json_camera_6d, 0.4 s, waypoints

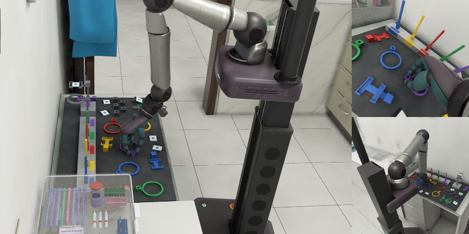R -157 121 1616, -2 93 37, -94 11 -33, 8, tips 15 30 124, 15 63 125, 6 43 74, -10 40 66, -22 39 59. Base. Camera 1812, 9 -84 -54
{"arm": {"position": [-0.157, 0.121, 1.616], "rotation": [0.352, 0.350, -0.868, -0.936, 0.115, -0.333], "gripper": 0.008, "thumb": [0.015, 0.030, 0.124], "index": [0.015, 0.063, 0.125], "middle": [0.006, 0.043, 0.074], "ring": [-0.010, 0.040, 0.066], "little": [-0.022, 0.039, 0.059]}, "base": [0.000, 0.000, 0.000]}

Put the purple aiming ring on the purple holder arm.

{"arm": {"position": [-0.159, 0.128, 1.621], "rotation": [0.354, 0.348, -0.868, -0.935, 0.105, -0.339], "gripper": 0.002, "thumb": [0.016, 0.036, 0.123], "index": [0.016, 0.056, 0.124], "middle": [0.006, 0.044, 0.074], "ring": [-0.011, 0.040, 0.065], "little": [-0.021, 0.040, 0.059]}, "base": [0.000, 0.000, 0.000]}
